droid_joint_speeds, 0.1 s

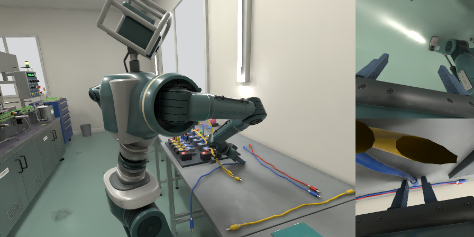R joints 81 6 -126 87 31 -73 -55, 540 -49 865, 73 -18 -66, 24 97 0, 28. L joints 73 104 -146 127 -149 36 -128, 88 404 791, 0 -2 -100, 0 -100 2, 110. Torso joints 472. Base. Camera -224 -682 1332, 51 83 -22, 84 -53 -6

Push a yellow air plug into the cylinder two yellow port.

[0.00, 0.01, -0.01, 0.02, -0.04, 0.01, 0.02, 1.00, 0.00, 0.00, 0.00, 0.00, 0.00, 0.00, 0.00, 0.00, 0.000, 0.000, 0.000, 0.00]
